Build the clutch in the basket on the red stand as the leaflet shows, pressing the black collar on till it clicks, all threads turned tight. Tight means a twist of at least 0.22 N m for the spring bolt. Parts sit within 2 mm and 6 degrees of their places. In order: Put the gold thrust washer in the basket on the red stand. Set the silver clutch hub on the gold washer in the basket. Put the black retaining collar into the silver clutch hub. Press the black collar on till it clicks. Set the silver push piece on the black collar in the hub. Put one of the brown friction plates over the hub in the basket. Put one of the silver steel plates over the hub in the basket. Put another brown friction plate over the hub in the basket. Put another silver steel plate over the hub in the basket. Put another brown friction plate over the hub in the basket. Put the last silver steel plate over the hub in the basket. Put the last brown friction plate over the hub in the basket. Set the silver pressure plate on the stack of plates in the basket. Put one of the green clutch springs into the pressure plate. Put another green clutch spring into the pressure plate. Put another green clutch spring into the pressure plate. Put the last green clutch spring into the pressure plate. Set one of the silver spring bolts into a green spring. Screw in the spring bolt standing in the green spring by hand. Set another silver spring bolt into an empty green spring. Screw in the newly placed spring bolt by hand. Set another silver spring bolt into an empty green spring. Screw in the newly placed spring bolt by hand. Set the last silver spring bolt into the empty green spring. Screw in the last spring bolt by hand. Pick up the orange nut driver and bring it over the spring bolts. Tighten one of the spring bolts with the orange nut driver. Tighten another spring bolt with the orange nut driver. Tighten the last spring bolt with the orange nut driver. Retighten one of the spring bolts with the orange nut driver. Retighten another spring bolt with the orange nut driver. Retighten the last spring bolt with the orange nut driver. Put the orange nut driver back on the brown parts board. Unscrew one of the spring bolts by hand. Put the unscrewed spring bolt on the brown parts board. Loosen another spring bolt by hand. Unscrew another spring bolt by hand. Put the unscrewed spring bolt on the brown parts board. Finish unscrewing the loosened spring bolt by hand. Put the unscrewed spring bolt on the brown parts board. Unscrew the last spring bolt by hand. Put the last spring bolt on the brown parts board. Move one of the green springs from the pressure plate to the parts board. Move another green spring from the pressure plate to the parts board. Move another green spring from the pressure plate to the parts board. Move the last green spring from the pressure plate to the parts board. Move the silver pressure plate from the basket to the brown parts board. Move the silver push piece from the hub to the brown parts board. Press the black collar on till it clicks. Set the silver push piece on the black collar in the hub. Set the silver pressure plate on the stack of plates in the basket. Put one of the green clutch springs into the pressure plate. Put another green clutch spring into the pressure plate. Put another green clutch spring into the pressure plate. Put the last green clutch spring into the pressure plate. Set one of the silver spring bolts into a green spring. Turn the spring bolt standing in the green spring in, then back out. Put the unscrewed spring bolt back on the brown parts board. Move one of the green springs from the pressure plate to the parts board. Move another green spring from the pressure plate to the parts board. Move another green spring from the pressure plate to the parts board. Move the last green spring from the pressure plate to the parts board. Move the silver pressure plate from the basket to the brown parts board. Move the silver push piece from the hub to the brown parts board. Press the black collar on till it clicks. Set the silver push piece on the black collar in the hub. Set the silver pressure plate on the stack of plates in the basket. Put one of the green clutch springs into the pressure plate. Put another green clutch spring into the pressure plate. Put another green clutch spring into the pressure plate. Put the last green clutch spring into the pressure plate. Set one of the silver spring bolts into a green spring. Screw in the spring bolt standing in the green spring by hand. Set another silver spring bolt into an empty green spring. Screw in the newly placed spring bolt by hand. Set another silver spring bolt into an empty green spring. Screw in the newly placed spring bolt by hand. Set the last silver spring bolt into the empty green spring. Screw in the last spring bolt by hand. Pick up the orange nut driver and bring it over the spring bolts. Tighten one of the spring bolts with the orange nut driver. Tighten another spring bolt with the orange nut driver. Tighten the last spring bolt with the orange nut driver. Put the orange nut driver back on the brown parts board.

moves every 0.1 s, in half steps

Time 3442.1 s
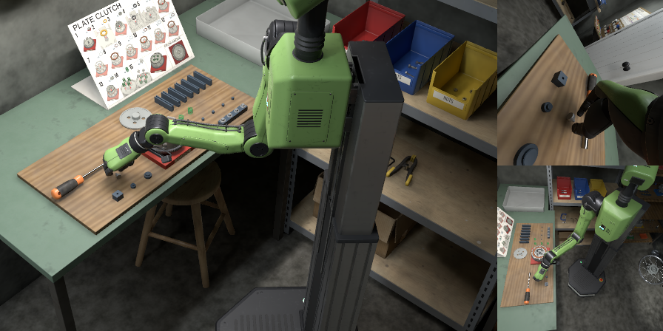C543 R417851622473587542416500446007t515531625i515563625m507543571r490540565e521816621

R500488500m500500502
R500496500m500500502
hold
Rm499501502
R500500500
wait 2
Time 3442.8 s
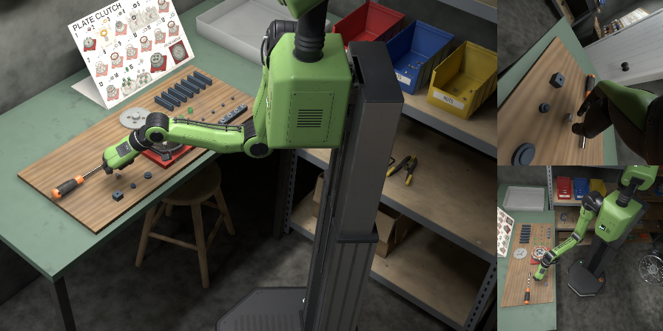C543 R417849622473587542416500446008t515531625i515563625m506544574r490540566e521816621

R500500500502498502500t500506500i500496500
R502502500
R504502500502498502500t500506500i500495500
R502502500502496502500t500506500i500495500
R502502500504496504500t500505500i500495500
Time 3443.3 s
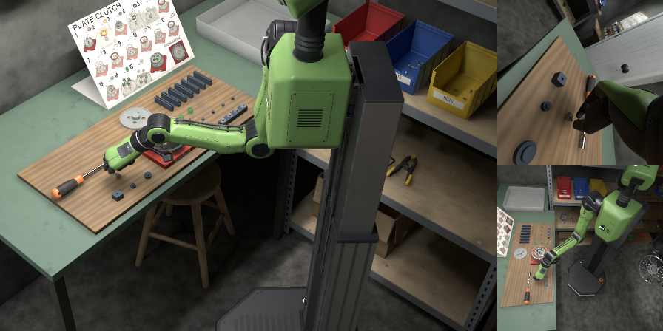C543 R418850622471585543417500444000t515539625i516557626m506544575r490540566e522816621

Rt500505500i500495500
Rt500504500i501495500
R500500500t501504499i501497499m500500499
Rt501508497i501493497m500500497r500500498
Rt501506498i501494498r500500497
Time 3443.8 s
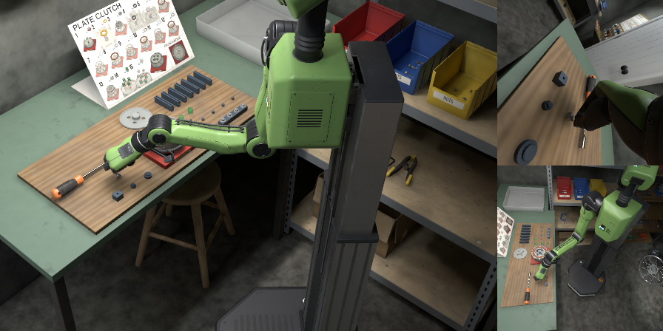C543 R418850622470585543418500443000t515541625i517551625m506544573r490540565e523816621

R500504500t500505499i500498499m500500497
R500508500t500503499i500500501m500499500r500500499
R500512500t500503499r500500502
R500512500t501506498i501496499m500500502
R500510502t501506498i501494498m500500499r500501500
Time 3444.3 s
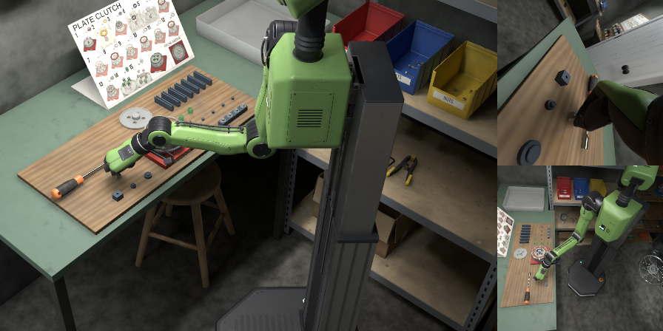C543 R418852622470585543418500443000t515543624i517552626m506543572r490540565e523816621

R498506504t501509498i501493498m500500498r500500498
R498508504t501509498i501493497m501500497r500500497
R498508504t501509498m501500497r500500497
R498508502m500500497r500500497
R498502502t502504498i501494498r500501498
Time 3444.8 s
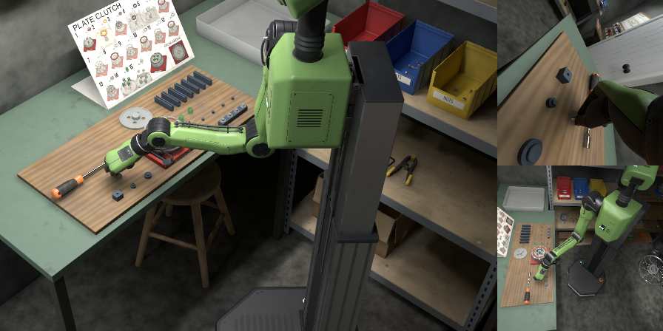C543 R417854623470585544417500443000t513544625i517553626m506543568r490541560e522816622

R498494502500502500500t502503498
R496488504
R496486504r500500501
R498484500
R500482498t502506498
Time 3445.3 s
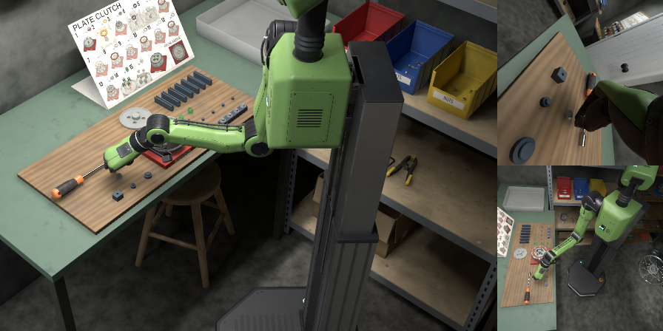C543 R417851624470585544417500444000t513542624i517552625m506543567r490542560e522816622

R502484498
Rt502501500i500499500m500500502r500499501
R500498500t502491501i499509501m500500505r500499504
Rt502484500i499516500m500500506r500499505
Rt501485500
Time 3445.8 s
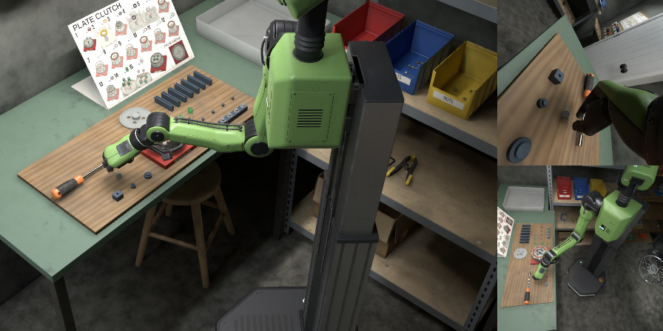C543 R417849624470585544417500444006t515531625i516562626m506543573r490540565e521816622

Ri499510499r500500502
Rm500500501
hold
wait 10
R502500498502496502500
R504500498506492506500
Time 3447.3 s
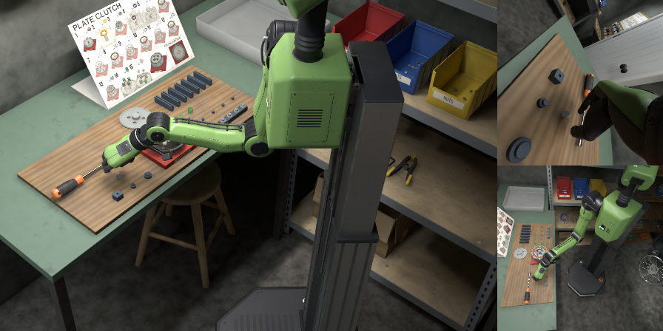C543 R417849624470584544417500443016t515525625i515569625m506543574r490540566e522816622

R510500495511488509500
R512502493515484513500
R514502491517482515500
R514502491517482515500
R515500489519482515500
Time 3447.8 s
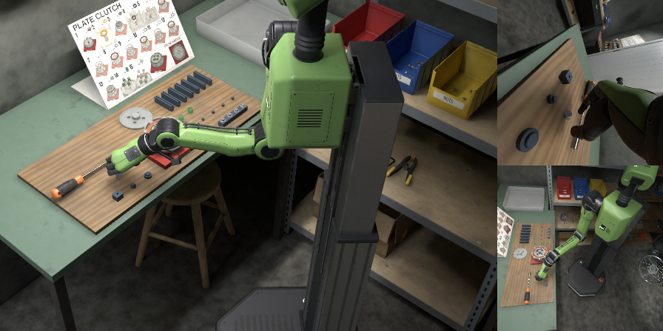C543 R419849622455574549426499433016t515525625i515569625m506543574r490540566e529817621

R515502489519484515500
R515502489519484515500
R513502489519486515500
R512504491517488513500
R508508494513492509500
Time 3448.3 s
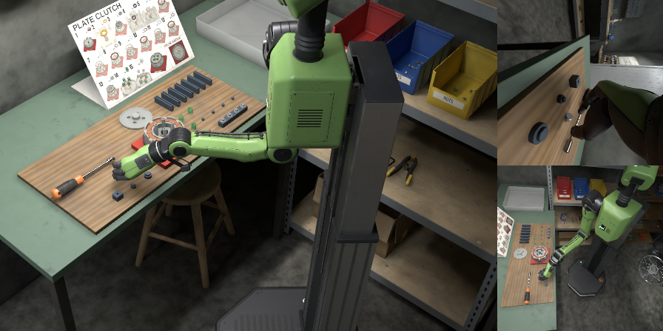C543 R422849620439559553435502424016t515525625i515569625m506543574r490540566e538817618

R500516498
R494520502502498502500
R492520504
R494520504500500500500
hold
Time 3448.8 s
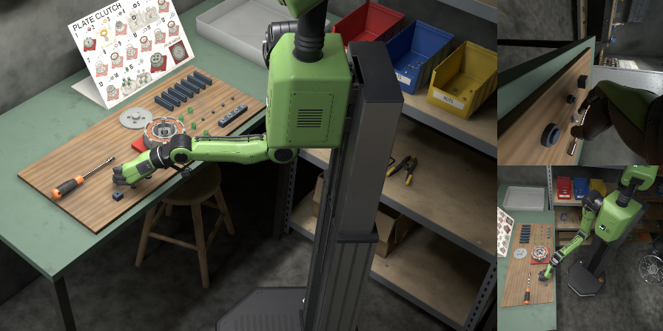C543 R421853620437556554437503423016t515525625i515569625m506543574r490540566e538817618

R500504502
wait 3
R498500500
Rt500506500i500497500
R498500500t500507500i500496500
Rt500507500i500496500
